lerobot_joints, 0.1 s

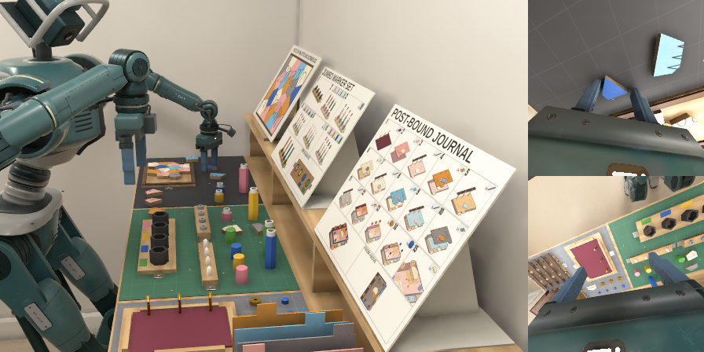R joints 111 81 -83 127 -71 109 -131, 311 -332 290, 1 0 -100, 0 100 0, 110. L joints 93 80 -120 79 -84 64 -30, 389 563 18, -1 0 -100, -46 -89 0, 54. Torso joints 391. Base. Camera 550 -1457 652, 2 95 -31, 100 -1 2
{"right_j1.pos": 110.9, "right_j2.pos": 81.2, "right_j3.pos": -83.4, "right_j4.pos": 127.1, "right_j5.pos": -70.9, "right_j6.pos": 109.1, "right_j7.pos": -130.6, "right_grip.pos": 100, "left_j1.pos": 92.7, "left_j2.pos": 79.8, "left_j3.pos": -120.1, "left_j4.pos": 78.8, "left_j5.pos": -83.8, "left_j6.pos": 63.7, "left_j7.pos": -30.0, "left_grip.pos": 49, "t1.pos": 390.7, "forward.pos": 0.0, "left.pos": 0.0, "turn_left.pos": 0.0}

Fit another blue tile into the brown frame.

{"right_j1.pos": 110.9, "right_j2.pos": 81.2, "right_j3.pos": -83.4, "right_j4.pos": 127.1, "right_j5.pos": -70.9, "right_j6.pos": 109.1, "right_j7.pos": -130.6, "right_grip.pos": 100, "left_j1.pos": 92.7, "left_j2.pos": 79.8, "left_j3.pos": -120.0, "left_j4.pos": 78.8, "left_j5.pos": -83.9, "left_j6.pos": 63.7, "left_j7.pos": -30.0, "left_grip.pos": 43, "t1.pos": 390.7, "forward.pos": 0.0, "left.pos": 0.1, "turn_left.pos": 0.0}
